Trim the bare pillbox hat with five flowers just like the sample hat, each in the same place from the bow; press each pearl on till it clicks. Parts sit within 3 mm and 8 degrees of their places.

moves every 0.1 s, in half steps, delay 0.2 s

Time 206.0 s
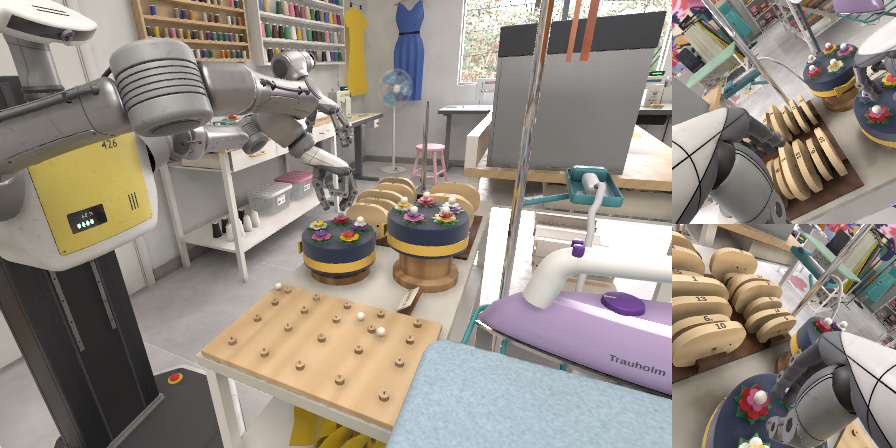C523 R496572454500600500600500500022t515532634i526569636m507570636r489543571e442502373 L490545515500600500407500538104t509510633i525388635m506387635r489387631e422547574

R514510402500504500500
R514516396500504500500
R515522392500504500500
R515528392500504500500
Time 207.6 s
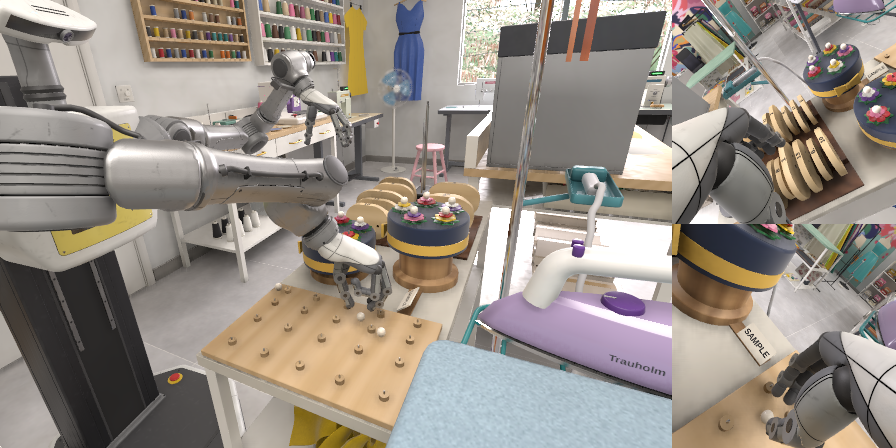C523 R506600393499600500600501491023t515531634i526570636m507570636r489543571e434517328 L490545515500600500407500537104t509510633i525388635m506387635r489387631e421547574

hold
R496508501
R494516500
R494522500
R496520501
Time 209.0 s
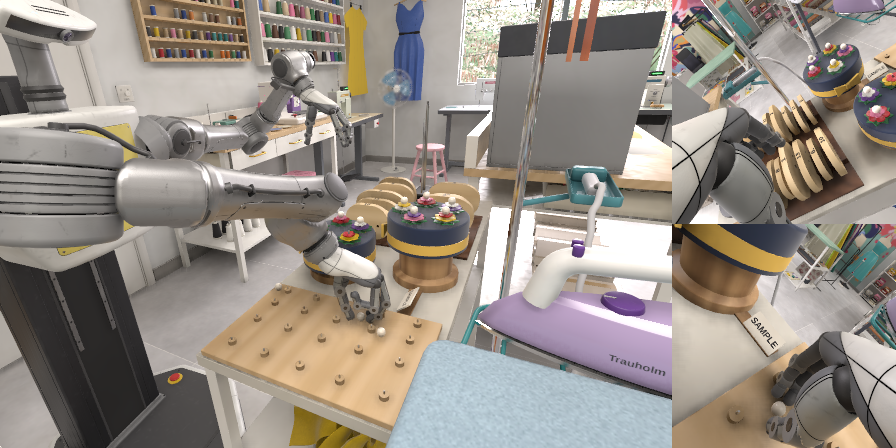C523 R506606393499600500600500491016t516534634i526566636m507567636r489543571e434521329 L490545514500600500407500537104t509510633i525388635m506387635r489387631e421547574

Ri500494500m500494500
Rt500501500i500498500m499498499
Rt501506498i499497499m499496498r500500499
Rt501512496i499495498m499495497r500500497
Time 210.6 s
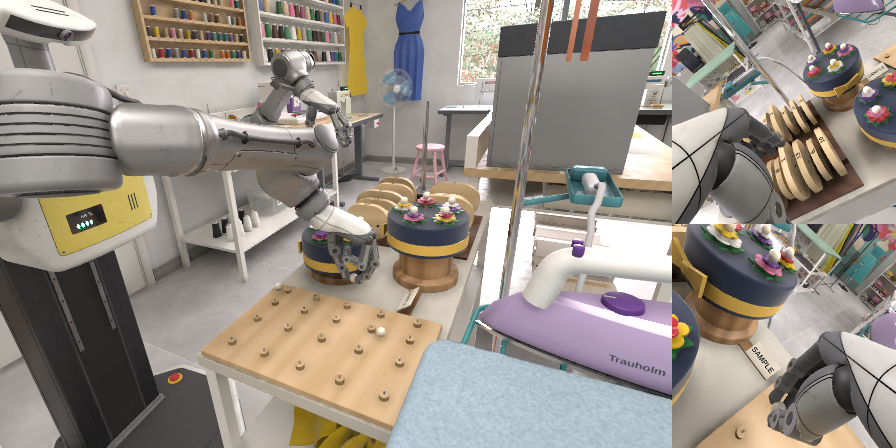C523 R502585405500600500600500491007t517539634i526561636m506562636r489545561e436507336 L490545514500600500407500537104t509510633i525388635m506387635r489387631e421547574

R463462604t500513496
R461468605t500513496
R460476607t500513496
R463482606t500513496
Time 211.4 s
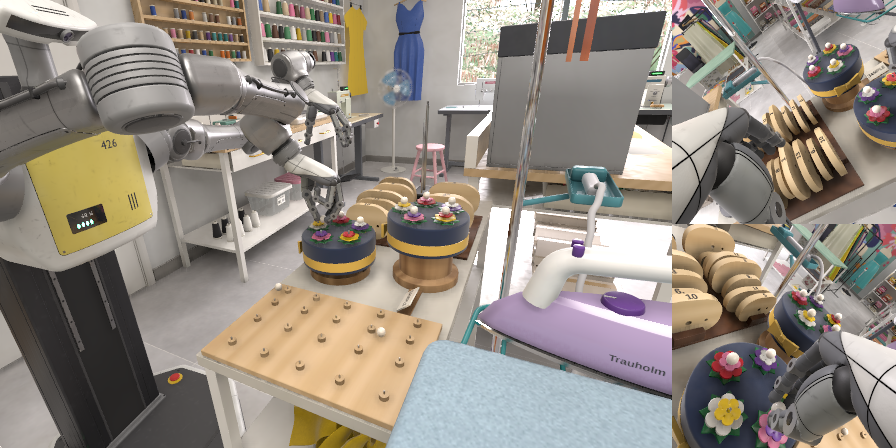C523 R487574447499600499600500492007t517539635i526561636m506562636r489547560e441499368 L490545515500600500407500537104t509510633i525388635m506387635r489387631e422547574

R491508518t500513496
R494508505t500513495
Rt499513495
Rt499513496
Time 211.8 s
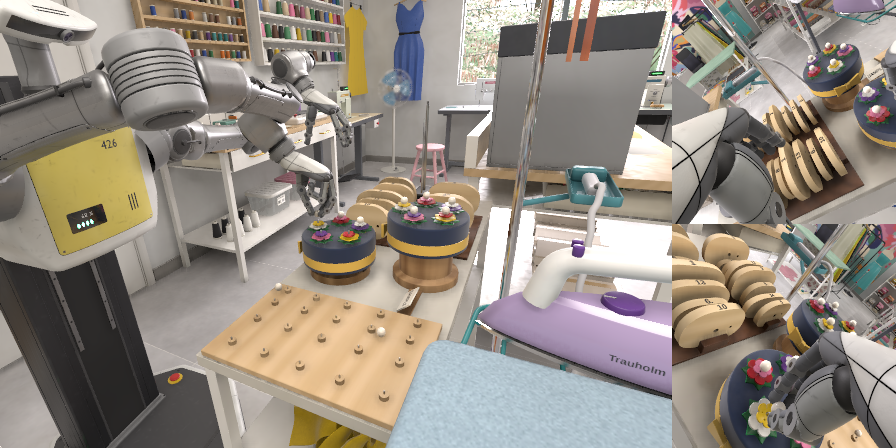C523 R485575454500600499600500493007t517539635i526561636m506562636r489547560e442500373 L490545514500600500407500538104t509510633i525388635m506387635r489387631e422547574

Rt499513496
Rt499513496
R498498499t499514496
R498500499t499514495
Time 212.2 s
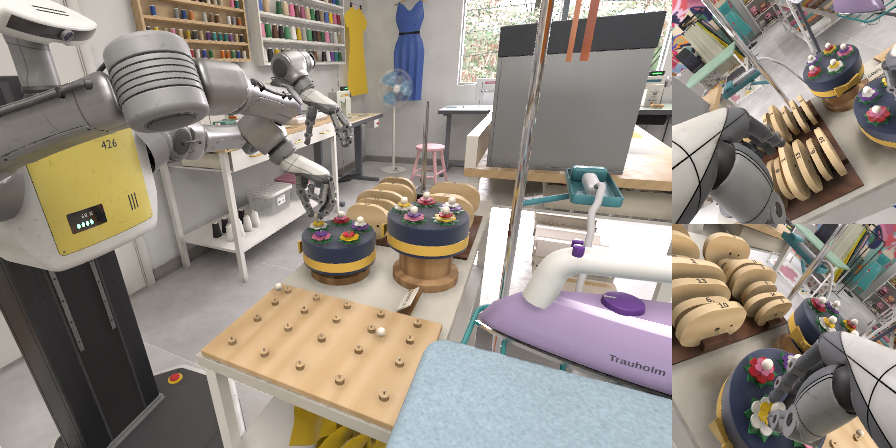C523 R485576454500600500600500493007t517538634i526561636m506561636r489547560e442500373 L490545514500600500407500537104t509510633i525388635m506387635r489387631e422547574

R498504499t499514495
R498506499t499513495
R498506499t499513496
R498506499t499513496
R496506499t499513496
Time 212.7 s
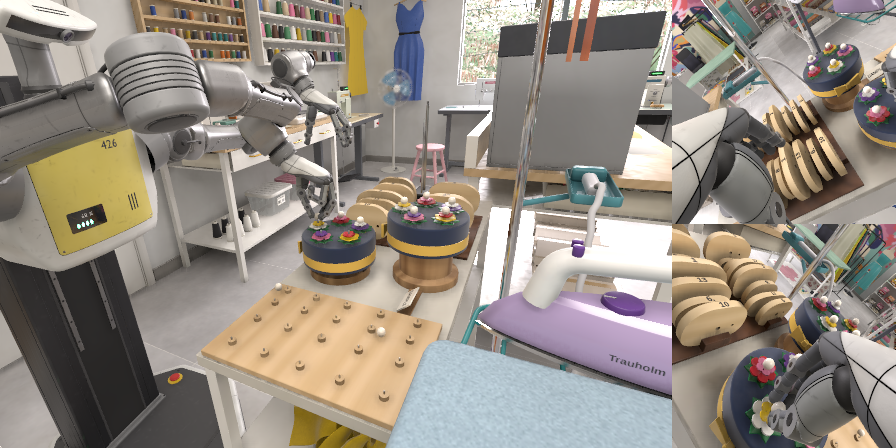C523 R485577454499600500600500493007t517538634i526561636m506561636r489547560e442501374 L490545514500600500407500537104t509510633i525388635m506387635r489387631e422547574

R496506499t498514496m500494497
R499506498t498513496
Rt498513496
Rt498513495
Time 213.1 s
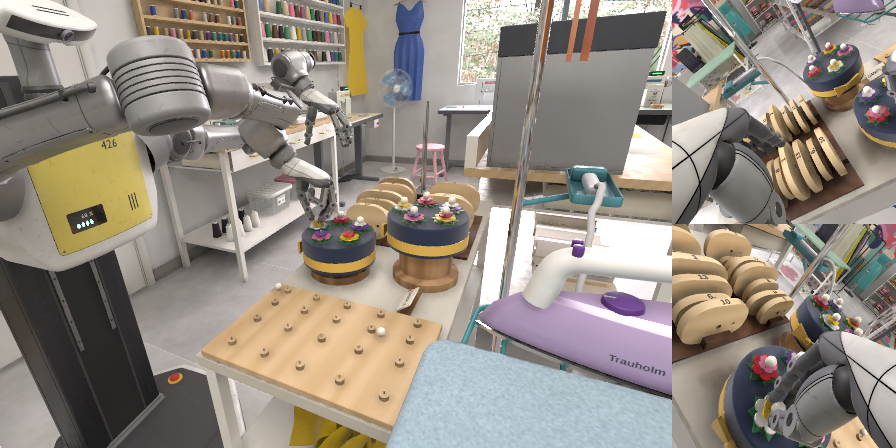C523 R485579454500600500600500493007t517538634i526561636m506561636r489547560e442502374 L490545514500600500407500537104t509510633i525388635m506387635r489387631e422547574

R496500499t498513495
Rt498513495
Rt498510497i499494498m500496498
Rt499503499i500498499m500498499
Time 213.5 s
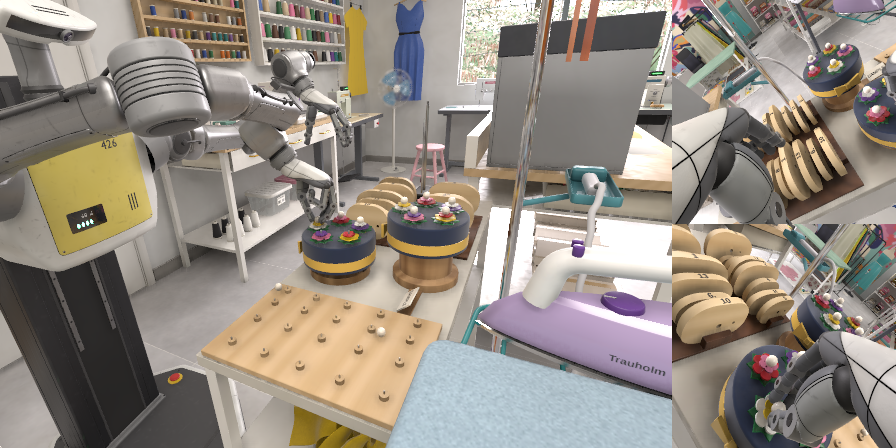C523 R485579454500600500600500493007t517538634i526561636m506561636r489547560e442502374 L490545514500600500407500538104t509510633i525388635m506387635r489387631e422547574

Rt500499500i500501500m500501500
hold
Rt500499500i499501500m500501500
Ri500501500m500501500
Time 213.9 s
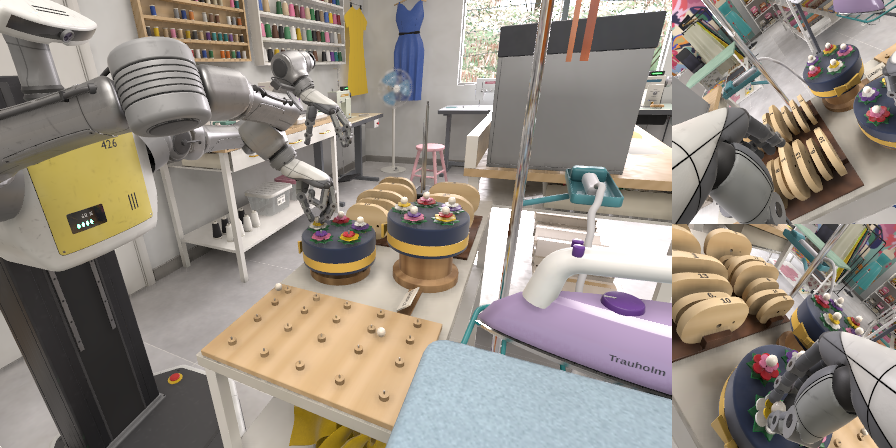C523 R485579454500600500600500493011t516536634i526563636m507563636r489547560e442502374 L490545514500600500407500537104t509510633i525388635m506387635r489387631e422547574

Rt500497500i500503500m500503500
Rt499495500i500508500m500507500r500499503
Rr500497506
Rt500498500i500504500m500503500r500497507
R498494499i500500499r500498507
R495484496t500501500i500499500
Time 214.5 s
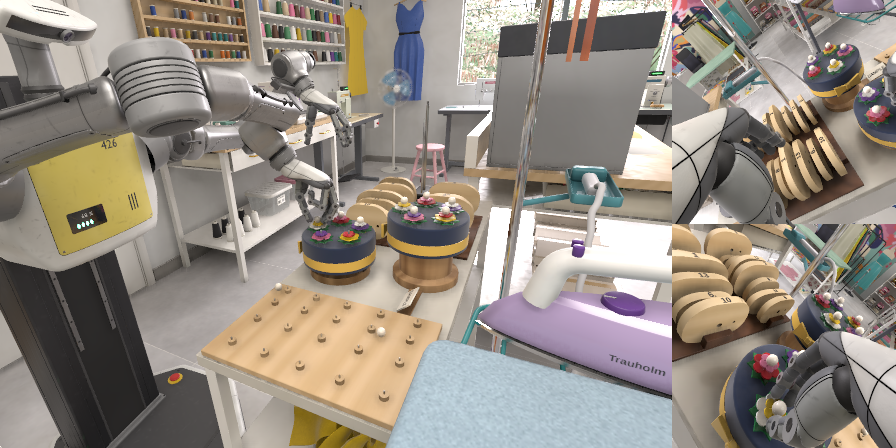C523 R485579454499600500600500493022t515532634i526570636m507570636r489545565e442502374 L490545514500600500407500537104t509510633i525388635m506387635r489387631e422547574

R489474495i500499500m500499500r500500503
R480472490
R472480488r500500501
R480492490
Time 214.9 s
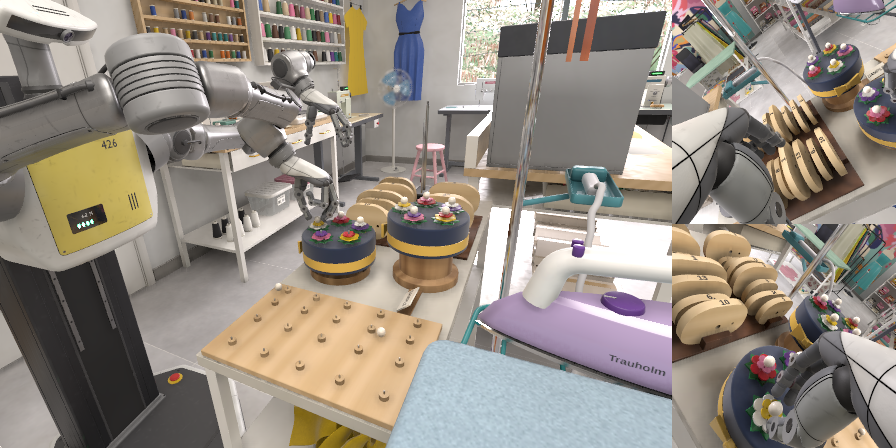C523 R484576453500600500600500493020t516532634i526569636m507569636r489543570e442499372 L490545514500600500407500538104t509510633i525388635m506387635r489387631e422547574

R491504495
R496510499
R498510499
R496510499
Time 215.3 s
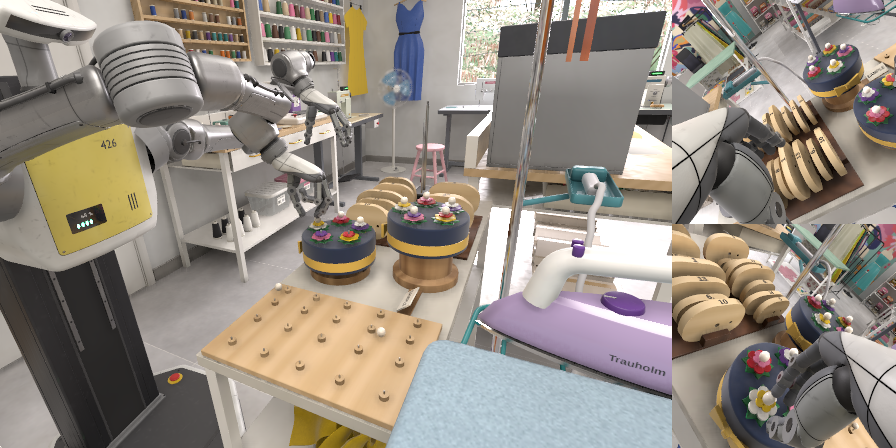C523 R481575452500600500600500493020t516533634i526569635m507569636r489543571e441499371 L490545514500600500407500538104t509510633i525388635m506387635r489387631e422547574

R496514499
hold
R496512499
R494502498
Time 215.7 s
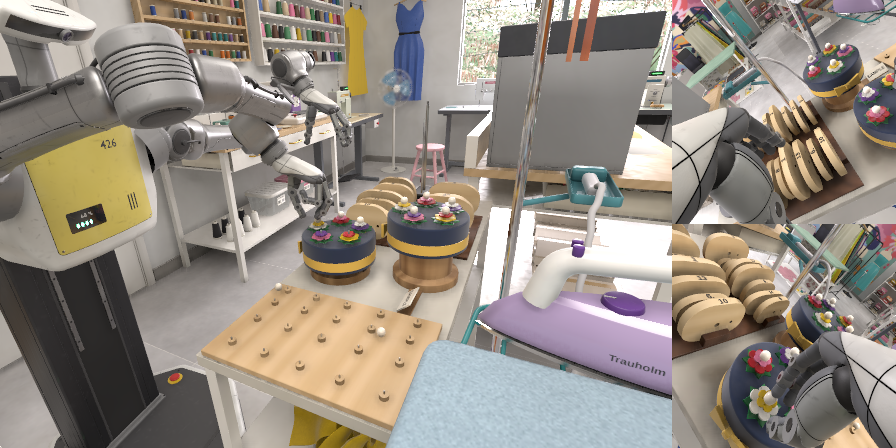C523 R481575452501600500600499492020t516533634i525568635m507569636r489543571e441499371 L490545514500600500407500538104t509510633i525388635m506387635r489387631e422547574

R494492498i500502501
R496492499
hold
R496496499i500499500
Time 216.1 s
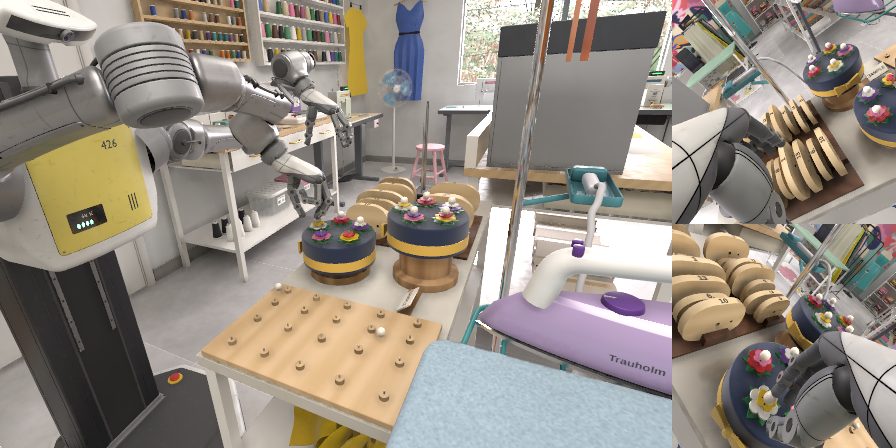C523 R481575452500600500600500493020t516533634i525569636m507569636r489543571e441498371 L490545515500600500407500537104t509510633i525388635m506387635r489387631e422547574

hold
Rt500499500i500501500m500501500
R500494492500498500500
R505492483500494500500i500501500
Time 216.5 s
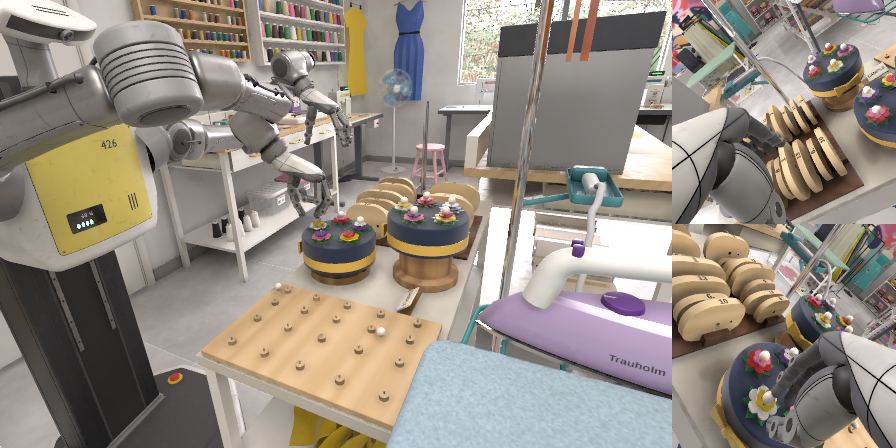C523 R481574452500600500600500493020t516532634i525569636m507569636r489543571e441498371 L490545514500600500407500537104t509510633i525388635m506387635r489387631e422547574

R512494466500490500500
R521500450501490498500
R531506432502488499500
R534510418502486501500
